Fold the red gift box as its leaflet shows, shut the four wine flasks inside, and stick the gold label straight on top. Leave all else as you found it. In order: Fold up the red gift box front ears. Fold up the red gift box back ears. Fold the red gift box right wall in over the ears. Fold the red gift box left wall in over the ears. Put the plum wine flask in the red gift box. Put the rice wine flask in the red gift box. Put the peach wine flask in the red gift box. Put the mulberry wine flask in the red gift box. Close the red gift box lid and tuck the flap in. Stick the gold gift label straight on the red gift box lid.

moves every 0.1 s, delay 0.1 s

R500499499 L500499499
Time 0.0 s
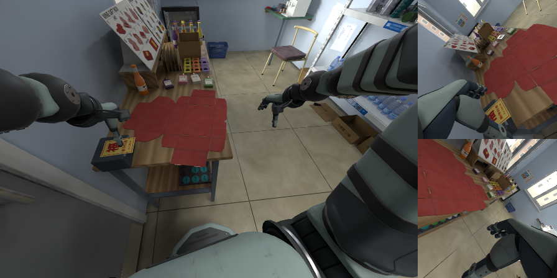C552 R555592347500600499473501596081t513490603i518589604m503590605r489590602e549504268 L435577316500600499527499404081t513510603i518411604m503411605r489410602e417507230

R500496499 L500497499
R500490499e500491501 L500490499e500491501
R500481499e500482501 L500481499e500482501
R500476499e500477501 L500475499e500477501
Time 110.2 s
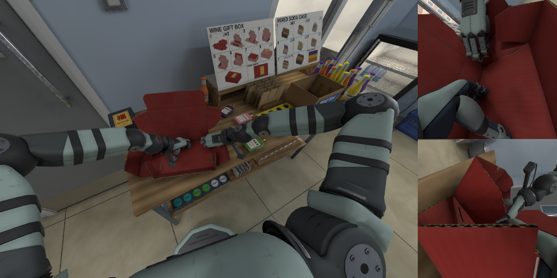C552 R502634345492584553401499485001t517543600i516552604m503562605r490562602e587555308 L468641336500600502436501423081t512507604i517416605m502411605r490414602e407554280

Rt506497503 L503472498501513501500t501488500i500511500m501513501r500511500
Rt508496503 L496463497505514501500i500511500m500511500r500511500e492481486
Rt508503500 L489460493507515502500t500493500i500506500m500511500r500511500e484481479
R502504499t505514495 L483460491509516502500t500495500i500505500m500505500r500505500
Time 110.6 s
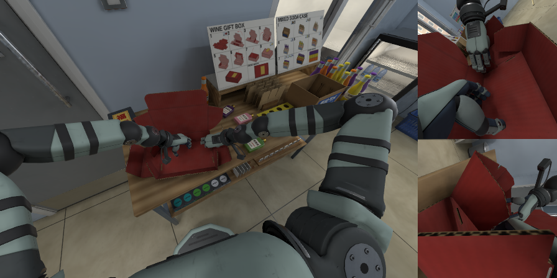C552 R502635344492585553401499485007t520533605i516544601m503562605r490562602e587555307 L469632334498600503424501435049t513490604i517430605m503427605r490428602e406547276

Rt501524488 L478464492509517501500t500496500i500504500m500505500r500504500
L472472494508517499500t501486498i500508499m500504499
L465482498506517496500t500501500i500501500m500501500
Rt497513494 L458490500505517494500t500495500i500503500m500502500
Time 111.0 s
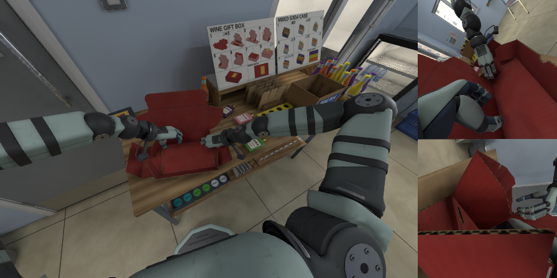C552 R502635344492585553401500486007t522533605i517543601m503562605r490562602e587555308 L462618332499599515412506453038t513485604i517435605m503434605r490435602e397542265

R500503499t496519490 L454496502504517493500t500505501i500498501m500500501
Rt495525485 L453501503503516493500
Rt496531479 L459510504502514493500
Rt497534474 L469519504502511495500t500502500
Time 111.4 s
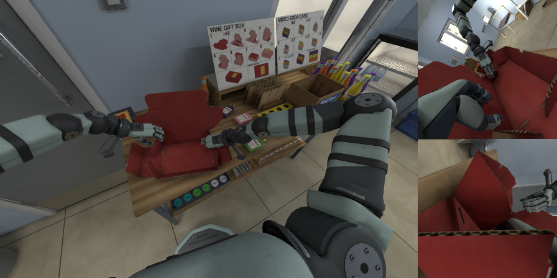C552 R503635344493585553401500486006t519534604i516544601m503562605r490562602e587555308 L442614333514597521404518479034t513483605i517437605m503436606r490436602e389547258

Rt499534472 L485529504501507497500
L501533505
L515524505
L524510505
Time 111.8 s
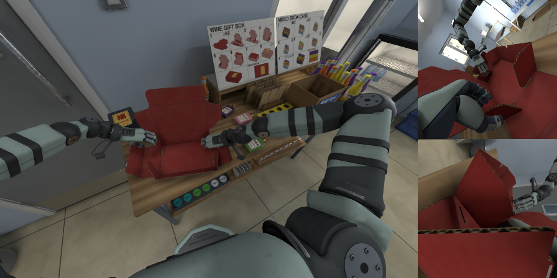C552 R503636344493585552401500486001t513544598i516553604m503562605r490562602e588555307 L434623335522596520403524490036t513485605i517437606m503436606r490436602e389555262

L527501504e507505511
L526499503
L512497501
L497492499
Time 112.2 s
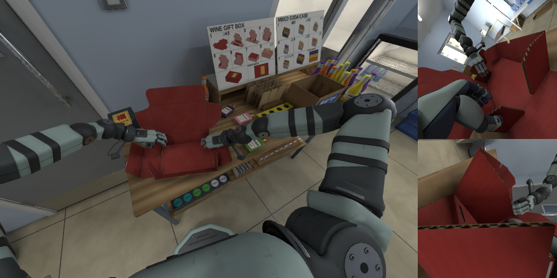C552 R503636344492585552401500486000t512546597i516555605m503562605r490562602e587555307 L445628338521596520403524490036t513485605i517437606m503436606r490436602e391557266

L489478493
L488465487501500501500
L489465476501499505500
L490475466501498510500
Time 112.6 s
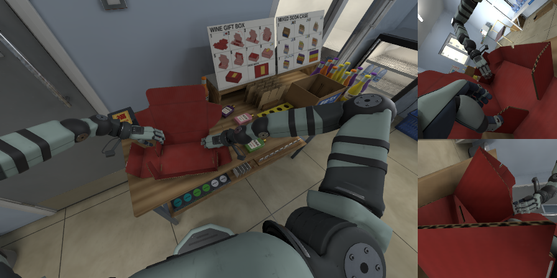C552 R503636344492585552401500486000t512547596i516556605m503562605r490562602e588555307 L442619335521596521403523490036t513485605i517437606m503436606r490436602e390552262

L490489460502497513500
L490499459502497515500
L492509468501498512500e494492478
L494517479501499508500
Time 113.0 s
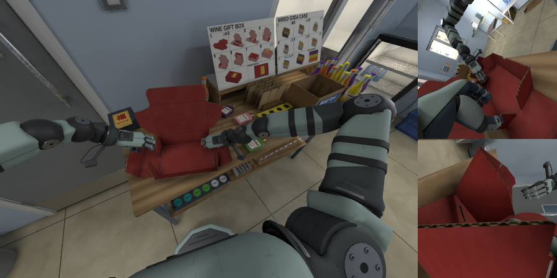C552 R503636344492585552401500486000t512547596i516556605m503562605r490562602e587555308 L437614321503597524401507487036t513485605i517437606m503436606r490436602e386541248

L497523491
L500525497
L508519501
L517511502
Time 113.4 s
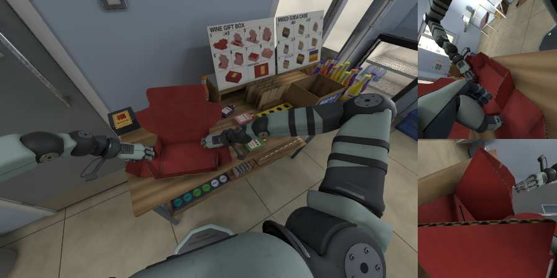C552 R503636344492585552401500486000t512547596i516556605m503562605r490562602e588555308 L436622316496597525401500486036t513485605i517437606m503436606r490436602e384543246

L524504503
L527501503
L528500503
L526499503
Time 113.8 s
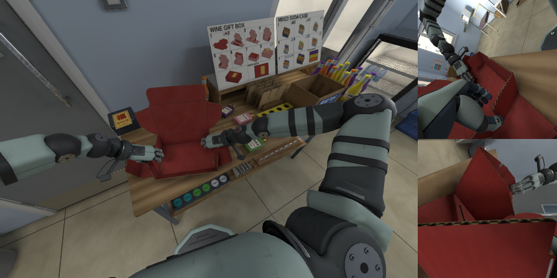C552 R503636344492585552401500486000t512548596i516556605m503562605r490562602e588555308 L444625317496597525401500486036t513485605i517437606m503436606r490436602e388543252

L510498501
L492498498
L478498496
L473498495
